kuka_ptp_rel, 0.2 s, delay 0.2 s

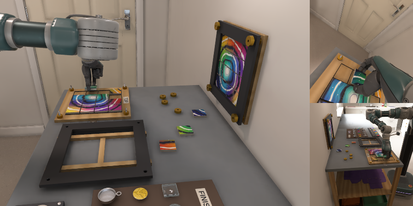R joints 74 83 -89 119 66 -52 30, 454 -297 48, -13 -3 -99, 96 24 -14, 44, tips 16 14 125, 24 72 125, 6 74 125, -10 43 56, -22 42 51. Torso joints 665. Base. Camera -414 -749 452, 87 17 -46, 20 -98 2

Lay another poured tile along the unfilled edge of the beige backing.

PTP_REL {A1 3.19, A2 -0.22, A3 -4.30, A4 -0.27, A5 -0.55, A6 1.14, A7 0.62}
GRIP(29.5)
SET_thumb({thumb_x 0.3, thumb_y -5.5, thumb_z 0.5})
SET_index({index_x -0.1, index_y 2.3, index_z 0.4})
SET_middle({middle_x 0.2, middle_y 2.3, middle_z 0.1})
SET_torso({t1 0.9})
